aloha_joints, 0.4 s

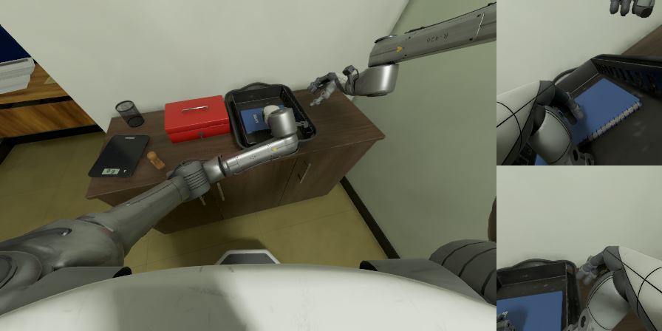R joints 108 66 -130 89 -139 -2 -51, 736 -275 160, 20 61 -76, 97 -21 9, 76, tips 11 4 134, 25 97 136, 7 97 136, -12 98 132. L joints 50 1 -57 81 -9 -88 77, 691 -121 44, 30 0 -95, -95 -12 -29, 55, tips 12 -13 134, 24 -84 135, 7 -84 135, -12 -85 131. Torso joints 596. Camera 128 -4 553, 57 -1 -82, -2 -100 0
[0.878, 0.009, -0.996, 1.414, -0.163, -1.531, 1.345, 0.53, 0.012, -0.013, 0.134, 0.024, -0.084, 0.135, 0.007, -0.084, 0.135, -0.012, -0.085, 0.131, 1.889, 1.160, -2.278, 1.559, -2.429, -0.028, -0.886, 0.74, 0.011, 0.004, 0.134, 0.025, 0.097, 0.136, 0.007, 0.097, 0.136, -0.012, 0.098, 0.132, 0.596]

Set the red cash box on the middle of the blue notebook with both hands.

[0.926, 0.000, -0.938, 1.482, -0.140, -1.624, 1.282, 0.50, 0.013, -0.017, 0.134, 0.024, -0.084, 0.135, 0.007, -0.084, 0.135, -0.012, -0.085, 0.131, 1.889, 1.160, -2.278, 1.559, -2.429, -0.028, -0.886, 0.73, 0.011, 0.005, 0.134, 0.025, 0.097, 0.136, 0.007, 0.097, 0.136, -0.012, 0.097, 0.131, 0.596]
